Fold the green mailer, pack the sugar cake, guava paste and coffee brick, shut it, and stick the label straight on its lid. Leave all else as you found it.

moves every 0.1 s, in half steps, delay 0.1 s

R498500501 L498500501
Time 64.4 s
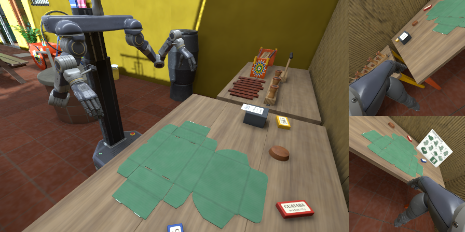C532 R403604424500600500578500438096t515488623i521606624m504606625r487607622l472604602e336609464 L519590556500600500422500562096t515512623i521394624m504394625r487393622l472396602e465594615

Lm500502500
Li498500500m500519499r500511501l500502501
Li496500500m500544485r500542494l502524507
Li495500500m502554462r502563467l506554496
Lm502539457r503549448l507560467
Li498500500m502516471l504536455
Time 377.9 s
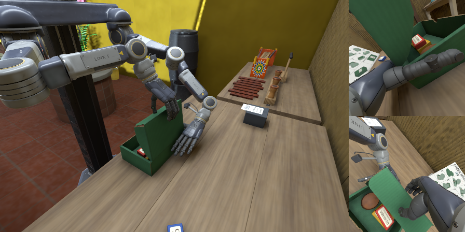C532 R487585390491600501596509472050t515515624i521579625m504580625r488580622l472582609e410537341 L512640400482597484556524579096t622497532i527356597m504347602r482355597l462377585e498554475

R459526526477508469500
R459534526476508471500t500502501e512514508
R458542527476508471500
R458550527476506471500t500503501
R459556526476502471500 L500500500
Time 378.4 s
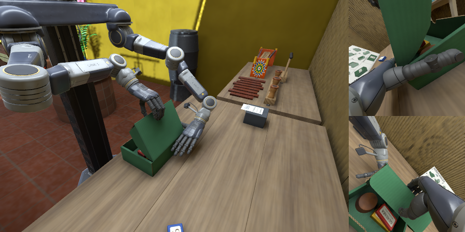C532 R475594397520595477590473467051t515514625i521580625m504580625r488580622l472582609e413543344 L512640400482597484556524579096t622497532i527356597m504347602r482355597l462377585e498555475

R463564525476502471500t501502500
R468572521477504472500e537556552
R477574516480506475500e533556556
R485568513484506480500t501504499e522556552 Li501498496
R489542506490504488500t500506499i500497500m500499500r500495500l500495500e511536532 Li501500499
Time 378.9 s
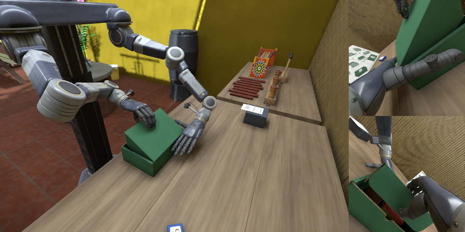C532 R468612401539582458579447471054t515511625i520582625m504580625r488580622l472582609e422558358 L512640400482597484556524579096t622497532i526356597m504347602r482355597l462377585e498554475

R494516502t501509499i500495500m500498500 Li500501500
Li501501502
Li501501502
R502504499500500503500 Li501502503
R500504497505502512500t500508500
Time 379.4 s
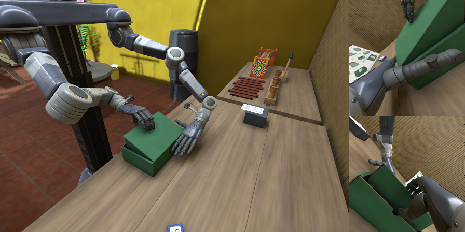C532 R467613402541580456578445472053t515512624i520582625m504579625r488576622l472578609e422560359 L512640400482597484556524579096t622497532i527357597m504347602r482355597l462377585e498554475

R499504496511504520500 Li501501501
R499502496513508525500 Li501500499
R499504496514510530500t499506499 L497500500500502500500i502498498
R500504497515510531500e491496489 Li502497496
R502502499516512529500t499505499i500496500 Li503497496
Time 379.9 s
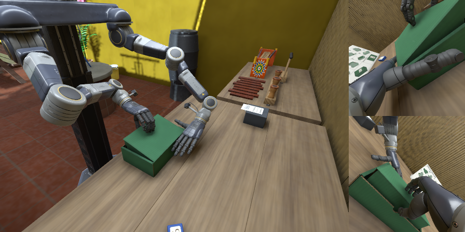C532 R466614402520591464586466462051t516514625i521582625m504578625r488576622l472577609e420559356 L512640400482597484556524579096t622497532i526356597m504347602r482355597l462377585e498555475

R502502499516512529500t499503500i500497500 Li503496493
R502506499517512530500t500502500i500498500m500501500 Li504495493
R503506500516512529500t500503500i500497500m500499500r500499500l500499500
R503506503514512527500t500502500r500498500l500498500e503502503 Li504496493
R501508504513510523500t500501500i500498500m500501500r500501500l500501500 Li503496493
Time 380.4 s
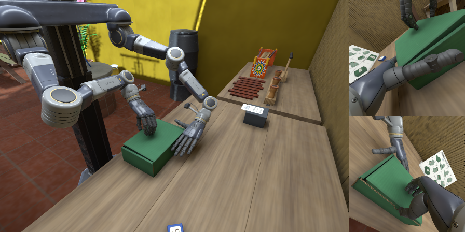C532 R466615402491597477586496449048t515516624i521580626m504578625r488575622l472577609e418560355 L512640400482597484556524579096t622497532i528353592m504347602r482355597l462377585e498555475

R500510503510508515500t500497500i500500499r500506500l500506500 Li502496493
R500514503508506509500i501500500 Li500496493
R498514501505506506500 Li499496492
R497516503i501501501 Li499496493
Li499497494
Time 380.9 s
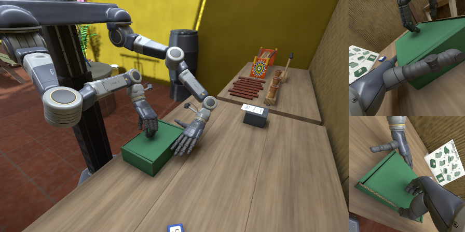C532 R467617403480597485582508443050t515514624i520579625m504579625r488580622l472582609e419561356 L512640400482597484557524579096t622497532i527350588m504347602r482355597l462377585e497555475

Li500498497
Li501501501
Ri503503501 Li501504506
Li500507510
Ri503504502 Li500512514
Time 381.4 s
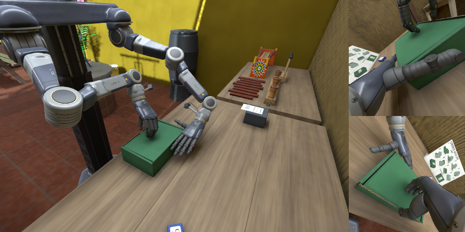C532 R467617403480597485582508443050t515514624i520578625m504579625r488580622l472582609e419561357 L512640400482597484557524579096t622497532i526353592m504347602r482355597l462377585e497555475

Li501513514
Ri503504502 Li501512511e498514507
Ri504505501 Li502505504e494524515
Li502495495e493524514
Li502488488e493522511
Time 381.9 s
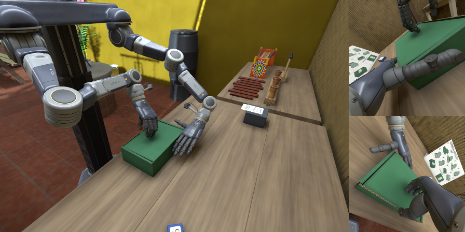C532 R467616403481597485582507443050t515514624i520578626m504579625r488580622l472582609e419561357 L512640400482597484557524579096t622497532i527365605m504347602r482355597l462377585e496559477

Ri504506500 Li501487486e492522509
Li500488485e492522506
R494504502 L513492515499498498500i500491486e497516525
R495484504i504506501 L536478538495494494500i500496494
R500464503e507480496 L545468559496490493500i500503505
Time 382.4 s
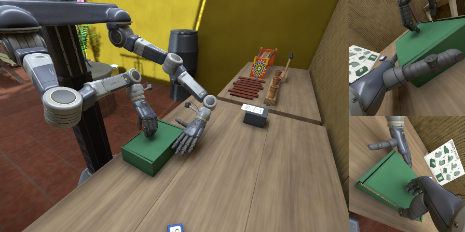C532 R466616403479597485582509443052t515514624i523582626m504579625r488580622l472582609e419561357 L514639403483597483556524579096t622497532i527349586m504347602r482355597l462377585e495563480

R498450501i498499500 L541462578501490494500i500505507
R493450495502496499500i497496500 L533460587502490496500i500505507
R487452485503490497500 L530462587503490497500i500505506
R479458471505482496500 L531462586504490499500
R474470459508474494500e434480438 L530462587506490498500
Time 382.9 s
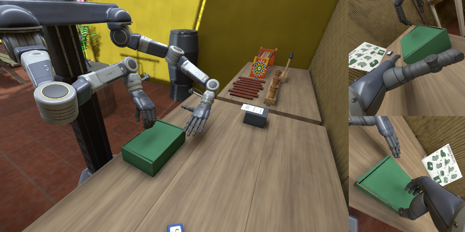C532 R465603401481597486585509448051t515514624i522580626m504579625r488580622l472582609e418556353 L526628425490598482549521585096t622498532i527356595m504347602r482355597l462377585e498557504

R469480453512470493500e409484433 L513458585507486496500
R466480453512468493500e395488438 L491452580509480498500
R466478455509468492500e389488446 L464450573510476497500
R468480454509470492500e382486457 L441450561512472495500
R469480453511470491500 L427450552513470497500
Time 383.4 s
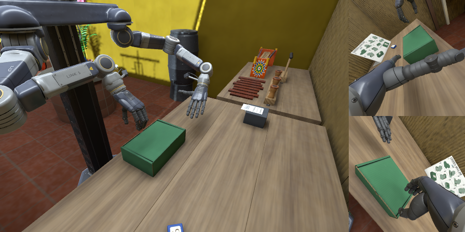C532 R457597389491599491597507476051t515514624i522580626m504579625r488580622l472582609e393552337 L524616447496599489532512594096t622498532i527357597m504347602r482355597l462377585e492547529

R469482453511470491500 L423450548512470498500
R469482456509470492500 L427454544512470498500
R473482460511474494500 L435460540512474498500
R483488473506482495500 L453472528507482499500
R493496488 L479488512
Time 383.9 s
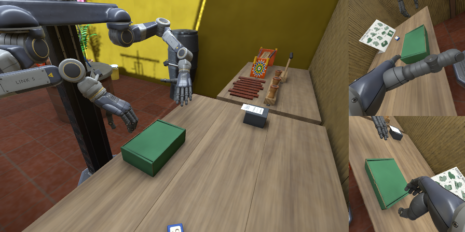C532 R450592377499600500600501503051t515514624i522580626m504579625r488580622l472582609e361549332 L505603460501600500505500600096t622498532i527357597m504347602r482355597l462377585e478525548

hold
hold
hold
hold
hold
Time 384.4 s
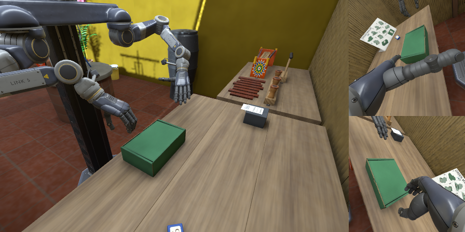C532 R450592376500600500600500505051t515514624i522580626m504579625r488580622l472582609e357548333 L504603461500600500504500600096t622498532i527357597m504347602r482355597l462377585e476522550

L497498500
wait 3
Lt499504505i500502503
Lt488513534i499511512m501507507r501511510l500502502
Lt467520560i498521519m502519515r503553523l504521515
Lt439516568i498529521m502535520r506592500l512563513
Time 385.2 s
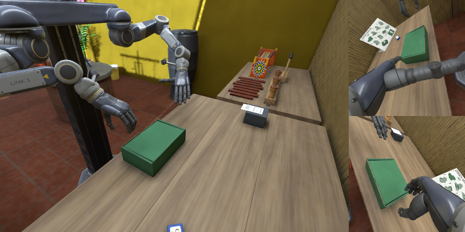C532 R450592376500600500600500505051t515514624i522580626m504579625r488580622l472582609e358548333 L504603461500600500504500600096t609511569i526368609m505356611r484376613l463384591e476521550

Lt415503554i499521513m501535515r506585459l515577482
Lt429496528i499516508m501523507r504545451l509554458
Lm500512502l506519468
Lm500505500r501501492l503502489
Lt494498501i500503501m500503500r500500495l501500495
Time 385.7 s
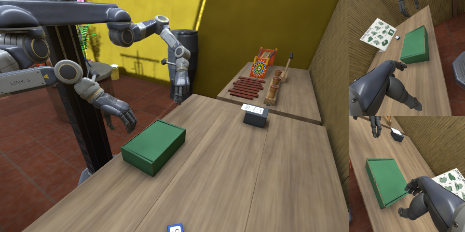C532 R450592376500600500600500505051t515514624i522580626m504579625r488580622l472582609e358548333 L504603461500600500504500600096t519513623i524393624m506392626r490460571l478461564e476521550

L510500502496494498500t497491502i500510502m500510500
L529500504491486495500t498487501i500512501m500512500
L545500504485480491500t500486501i500513500m500511500
L553500505481476490500t500491500i500510500m500512500
L558500504480474491500i500511500m500512500
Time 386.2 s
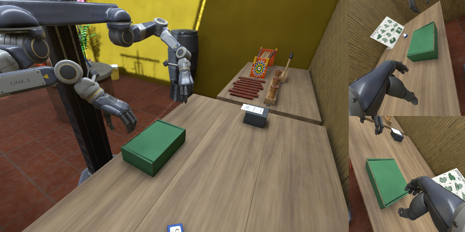C532 R450592376500600500600500505051t515514624i522580626m504579625r488580622l472582609e358548333 L514603461506599490490511599072t515496626i524410625m506409626r490460566l478461560e472527553

L558500504480474491500t500497498i500512500m500512500e479550515
L556502506481474490500t500490500i500511500m500512500
L556502506480474488500t500488500i500506500m500511500
L557500503480474488500t500489500i500505500m500505500
L557500503481474490500t500499500i500502500
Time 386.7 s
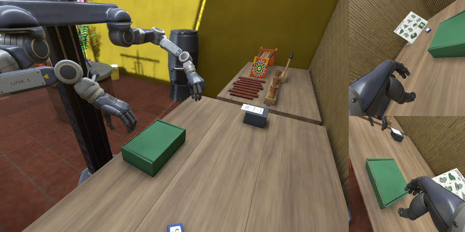C532 R450592376500600500600500505051t515514624i522580626m504579625r488580622l472582609e358548333 L531603461520594474468531589044t515484624i524425626m506427626r490460566l478461560e467540555

L558502504481474490500t501490499i499509499m500507498r500499498l501500499
L555502504481474490500t500497500i500502500m500501500r500499500l501500500
L555502504480474488500i500501500m500501500
L557502503480474488500t499500500i500497500m500497501r500500501
L557500503481474490500
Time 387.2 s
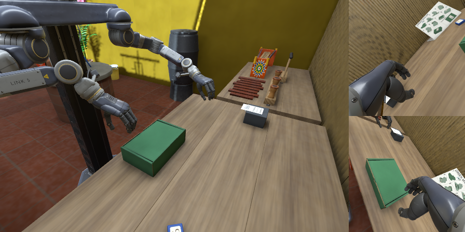C532 R450592376500600500600500505051t515514624i522580626m504579625r488580622l472582609e358548333 L546603462535587465453549573036t515480624i524429625m506429625r490459566l479461560e465552554

L555500501481474490500t500499500i500499500
L555502501480474488500
L555502501480474488500
L554502503481474490500
L548500502482478491500
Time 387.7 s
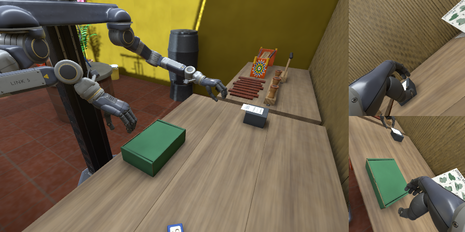C532 R450592376500600500600500505051t515514624i522580626m504579625r488580622l472582609e358548333 L563604462552575460443566549036t515479624i524428625m506427626r490460566l479461560e462571545

L530502502489484493500
L508502501
L501498502
hold
L497498500
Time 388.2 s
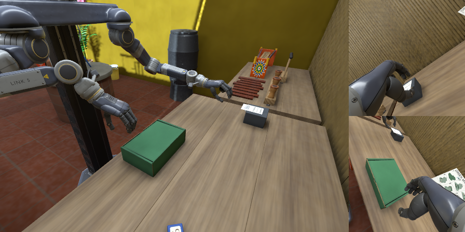C532 R450592376500600500600500505051t515514624i522580626m504579625r488580622l472582609e358548333 L569604462559571461441571540036t515479624i524428625m506427626r490460566l479461560e460582536

B502505501
B507517504
L501502504498500501500 B513531506
B518541508
B519544509
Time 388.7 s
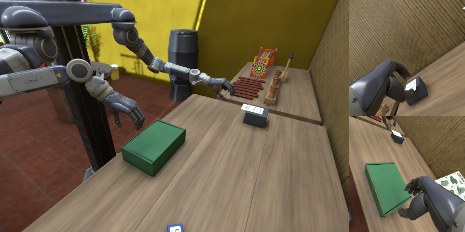C532 R459592382500600500600500506051t515514624i522580626m504579625r488580622l472582609e365549337 L577603470559571462441571539036t515479624i524428625m506427626r490460566l479461560e466582542

B517539509
B512527506
R491498495502500499500 L491492495 B505512502
hold
hold
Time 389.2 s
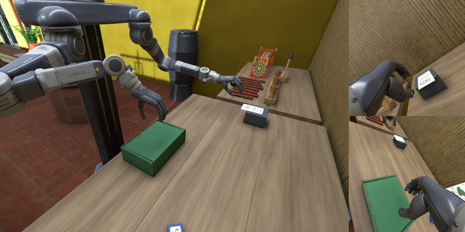C532 R475592394500600500600500508051t515514624i522580626m504579625r488580622l472582609e384548347 L591604484560571463440570537036t515479624i524428625m506427626r490460566l479461560e480581554

hold
hold
hold
hold
hold
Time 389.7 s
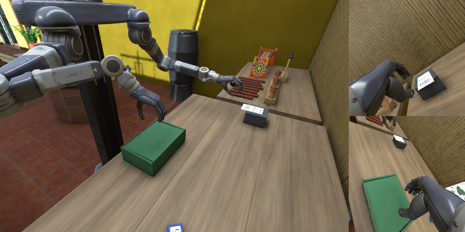C532 R475592393500600500600500508051t515514624i522580626m504579625r488580622l472582609e384549347 L591604484560571463440570537036t515479624i524428625m506427626r490460566l479461560e480582554

hold
hold
L504512489495500491500
L506528479490500485500e453600383
L502546477488500482500e459582374
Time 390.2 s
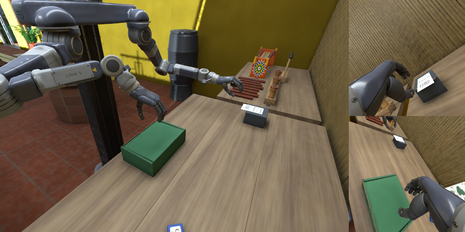C532 R475592393500600500600500508051t515514624i522580626m504579625r488580622l472582609e384549347 L592607481564566460444575535036t515479624i524428625m506427626r490460566l479461560e475593541

L502550477487500477500e475552391
L505552478485500476500
L511550476485500476500
L517542473488498479500
L525522477494498487500
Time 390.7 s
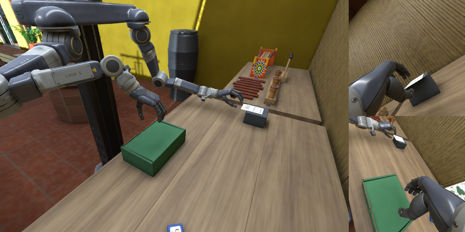C532 R475592393500600500600500508051t515514624i522580626m504579625r488580622l472582609e384548347 L595619474574547452459588525036t515479624i524428625m506427626r490460566l479461560e474600522

L529506479
L529500482
L523500487
L511498494
L502498499
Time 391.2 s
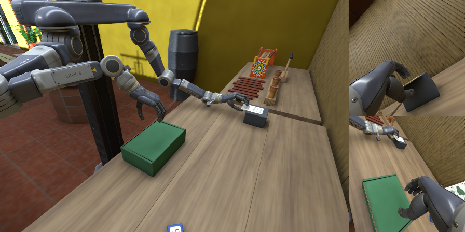C532 R475592393500600500600500508051t515514624i522580626m504579625r488580622l472582609e384548347 L602621469576544452463590523036t515479624i524428625m506427626r490460566l479461560e485596516

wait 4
L500500503
hold
hold
hold
Lt500495500i500505500m500505500
hold
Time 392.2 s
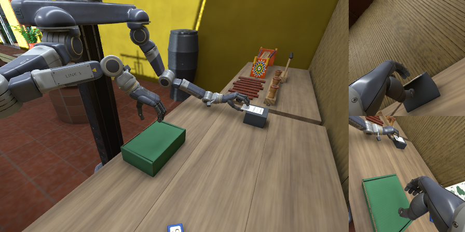C532 R475592393500600500600500508051t515514624i522580626m504579625r488580622l472582609e384548347 L602621469576544452463590523036t515479624i524428625m506427626r490460566l479461560e485596516

Lt500495500i500505500m500506500
Lt500496500i500505500m500506500
Lt500496500i500505500m500506500
Lt500496500i500505500m500506500
Lt500496500i500505500m500506500
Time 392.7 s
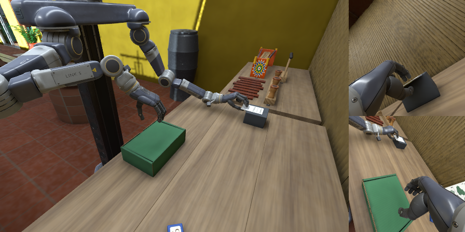C532 R475592393500600500600500508051t515514624i522580626m504579625r488580622l472582609e384548347 L602621469576544452463590523020t515472624i524436625m506437626r490460566l479461560e485596516

Lt500496500i500505500m500506500
Lt500496500i500505500m500506500
Lt500496500i500505500m500506500
Lt500495500i500506500m500501499
Lt500495500i500506500
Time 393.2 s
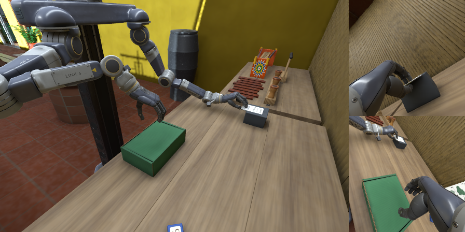C532 R475592393500600500600500508051t515514624i522580626m504579625r488580622l472582609e384548347 L602621469576544452463590523006t515465624i524444626m506445626r490460566l479461560e485596516

Lt500495500i500502500
hold
Lt500496498i499505498m500502499r500500499l500500499
L500500500t500492497i498508497m500505498r500500497l500500497
hold
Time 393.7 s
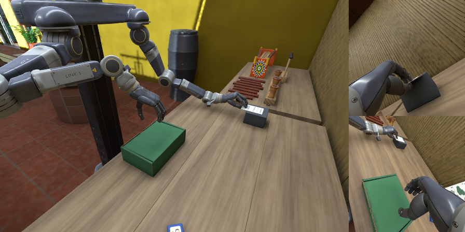C532 R475592393500600500600500508051t515514624i522580626m504579625r488580622l472582609e384548347 L602621469576544452463590523000t516461624i524446626m506445625r490460566l479461559e485596516

Lr500500497l501500497
Lr500500497l501499497
Lr500500497
Lr500500497l500500498
Lr500499497l500500498
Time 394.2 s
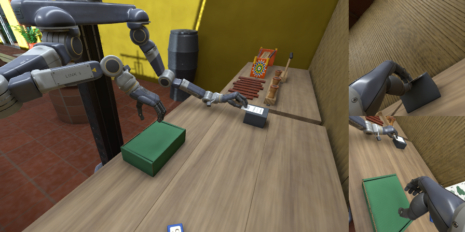C532 R475592393500600500600500508051t515514624i522580626m504579625r488580622l472582609e384548347 L602620469576544452463590523000t515460624i524446626m506446625r490460561l479460555e485596516

hold
Lr500499498l500499498
hold
Lr500499498
hold
Lt501494498r499499499l500499499
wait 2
L502490499501500502500
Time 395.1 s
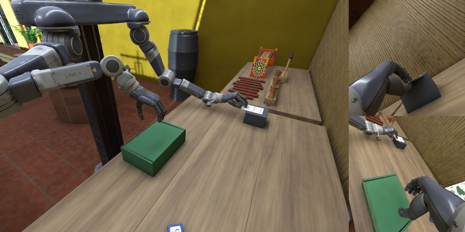C532 R475592393500600500600500508051t515514624i522580626m504579625r488580622l472582609e384548347 L602620469576544452463590523000t515460624i524446626m506446625r490458556l478458551e485596516

L507476496503500503500
L511470494504500505500m500502499r500499499
L511468494504500505500t501494498
L511464494501500504500
L511462494501500504500
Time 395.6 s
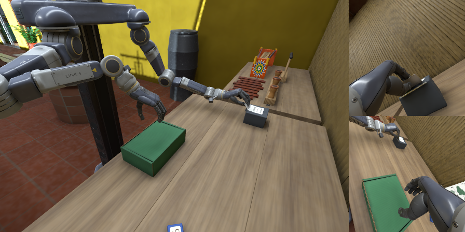C532 R475592393500600500600500508051t515514624i522580626m504579625r488580622l472582609e384548347 L604614468574548453460588525000t516459624i524448625m506447624r490457556l478458551e485596517

L511462494504500505500m499503499
L511460494504500505500
L509456495503500503500
L505452496503500503500
L500442500504500505500
